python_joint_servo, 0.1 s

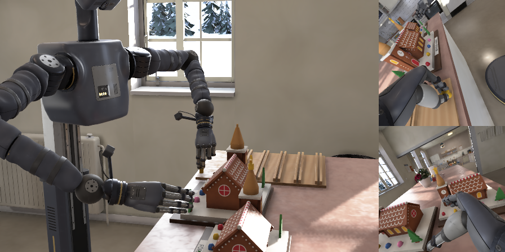R joints 54 70 -91 96 -144 -22 -85, 533 -235 1024, 13 89 -44, 98 -4 20, 96, tips 15 -12 123, 21 106 124, 4 106 125, -13 107 122, -28 104 102. L joints 73 87 -114 128 78 -24 -23, 327 269 945, 0 0 -100, -51 86 0, 3, tips 15 -35 125, 24 -52 126, 7 -54 126, -10 -40 66, -21 -39 60. Torso joints 824. Base. Camera 1211 -1238 1480, -51 83 -22, 85 52 -2
right.servo_j([0.948, 1.222, -1.582, 1.679, -2.511, -0.387, -1.487])
right.gripper.move(0.096)
right.move_thumb(0.015, -0.012, 0.123)
right.move_index(0.021, 0.106, 0.124)
right.move_middle(0.004, 0.106, 0.125)
right.move_ring(-0.013, 0.107, 0.122)
right.move_little(-0.028, 0.104, 0.102)
left.servo_j([1.277, 1.516, -1.991, 2.227, 1.359, -0.413, -0.410])
left.gripper.move(0.003)
left.move_thumb(0.015, -0.035, 0.125)
left.move_index(0.024, -0.052, 0.126)
left.move_middle(0.007, -0.054, 0.126)
left.move_ring(-0.010, -0.040, 0.066)
left.move_little(-0.021, -0.039, 0.060)
torso.move(0.824)
base.move(0.000, 0.000, 0.000)

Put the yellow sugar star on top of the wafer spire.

right.servo_j([0.948, 1.223, -1.581, 1.680, -2.510, -0.387, -1.487])
left.servo_j([1.289, 1.534, -1.977, 2.244, 1.380, -0.437, -0.422])
left.gripper.move(0.000)
left.move_thumb(0.016, -0.051, 0.119)
left.move_index(0.022, -0.045, 0.122)
left.move_middle(0.006, -0.048, 0.122)
left.move_ring(-0.010, -0.040, 0.063)
left.move_little(-0.021, -0.039, 0.058)
